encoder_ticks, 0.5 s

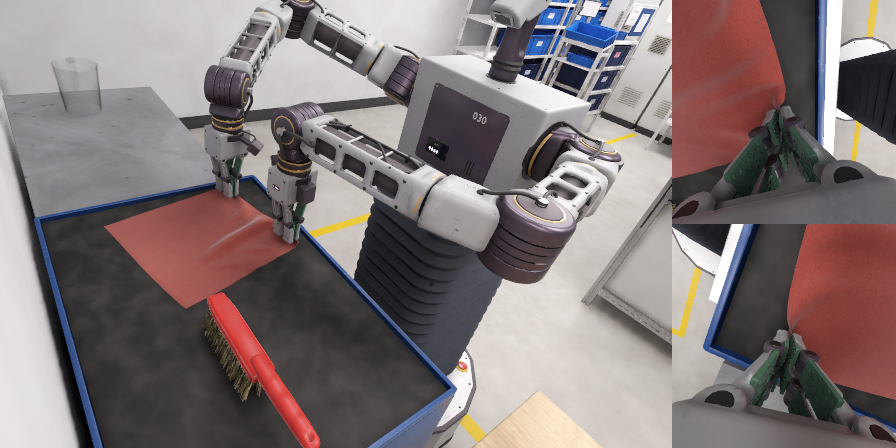R joints 120 49 -124 103 -73 76 -55, 566 -243 983, 0 0 -100, 98 20 0, 3. L joints 92 18 -89 93 91 -91 -3, 525 -45 984, 1 -1 -100, -98 -20 0, 3. Torso joints 318. Camera 912 521 1512, -55 -60 -58, -80 58 16
3412,2602,642,3218,1212,2914,1421,3,3092,2255,1041,3108,3087,1008,2011,3,318

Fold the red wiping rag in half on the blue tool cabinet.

3467,2572,673,3155,1279,2992,1386,6,3156,2242,1083,3055,3146,947,1978,6,317
